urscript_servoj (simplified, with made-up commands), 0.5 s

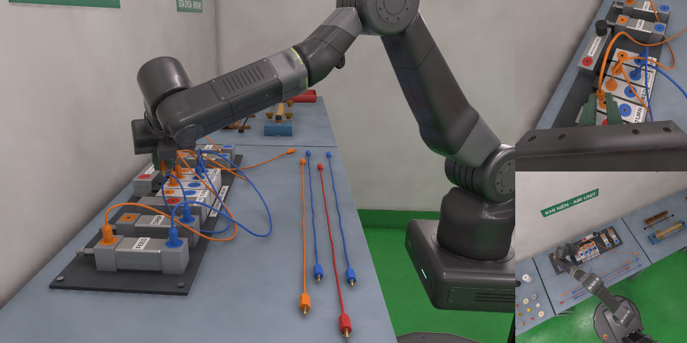R joints -23 49 59 -41 75 102, 722 78 921, 27 -58 -77, -91 -42 0, 14. Torso joints 320. Base. Camera 456 857 1194, 9 -93 -34, -100 -9 -1
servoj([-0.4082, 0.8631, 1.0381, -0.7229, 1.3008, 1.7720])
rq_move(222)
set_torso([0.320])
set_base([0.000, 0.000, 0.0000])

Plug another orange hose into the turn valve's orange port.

servoj([-0.4160, 0.8776, 1.1043, -0.7568, 1.2501, 1.8328])
rq_move(254)
